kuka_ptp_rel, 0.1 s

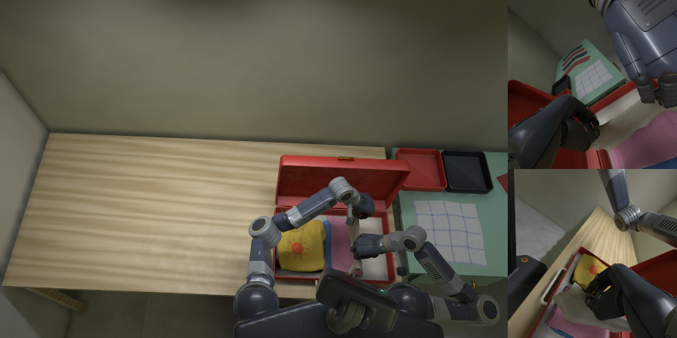R joints 84 73 -82 127 105 -78 -40, 298 -184 998, -1 0 -100, 14 99 0, 0, tips 17 43 122, 23 58 125, 4 55 124, -13 52 122, -28 54 109. L joints -11 68 -53 65 68 -77 -25, 457 -195 993, 0 1 -100, -2 100 1, 0, tips 16 -42 122, 21 -58 125, 4 -55 124, -13 -52 122, -28 -54 110. Torso joints 588. Base. Camera -109 244 2450, 46 -2 -89, 0 -100 3

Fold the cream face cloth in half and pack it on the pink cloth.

R: PTP_REL {A1 -0.08, A2 0.03, A3 0.01, A4 0.03, A5 -0.03, A6 0.03, A7 0.10}
L: PTP_REL {A1 0.06, A2 -0.03, A3 0.01, A4 0.07, A5 0.01, A6 -0.02, A7 -0.01}
SET_base({forward 0.0, left -16.0, turn_left 0.00})
